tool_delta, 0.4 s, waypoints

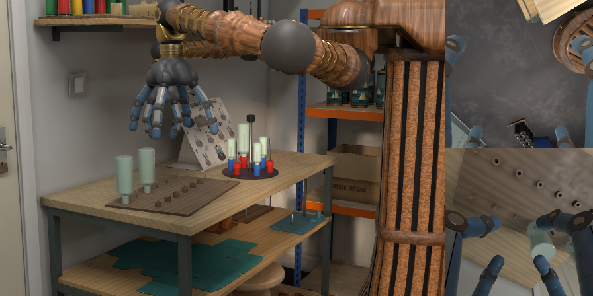R -209 323 2043, -1 100 1, -65 0 -76, 78, tips 0 -49 179, 49 0 179, 0 49 179, -49 0 179. L -127 222 1491, 0 100 0, 27 0 96, 195, tips 0 110 179, 110 0 179, 0 -110 179, -110 0 179. Base. Camera 1357, 0 18 98, 100 0 0

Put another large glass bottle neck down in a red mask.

R497578508500501503501t500500500i500500500m500500500r500500500 L500500500500500500500 B500500500
